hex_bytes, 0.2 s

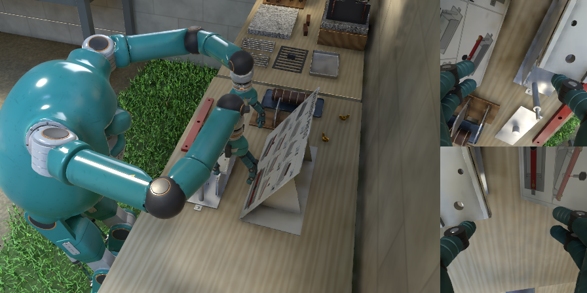R 63 888 869, 8 100 -3, 95 -8 -31, 85, tips 0 -52 146, 12 50 147, -12 50 147. L 104 885 1098, 10 99 3, -99 10 -7, 85, tips 0 52 146, 12 -50 147, -12 -50 147. Base. Camera 1066, 2 67 74, 100 -3 0

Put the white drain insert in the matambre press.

8008008008008008004EA8008037F28008008008008008008008008008008008004C880080080080080080080080080083483681E
